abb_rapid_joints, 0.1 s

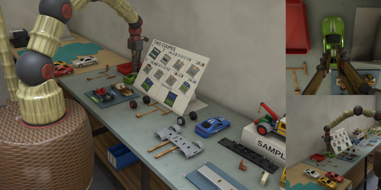R joints -27 36 28 60 0 56 -156, 673 326 82, -1 0 -100, 6 -100 0, 13. Torso joints 190. Base. Camera -147 -896 647, 52 72 -46, 81 -58 1
MoveAbsJ [-26.8,35.9,28.0,60.4,0.0,55.7,-156.5], vmax, fine, tool0;
g_MoveTo 13.0;
Set_torso [189.6];
Set_base [0.0,0.0,0.0];

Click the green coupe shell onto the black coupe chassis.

MoveAbsJ [-26.9,36.1,28.0,60.2,-0.2,55.6,-156.3], vmax, fine, tool0;
g_MoveTo 53.0;
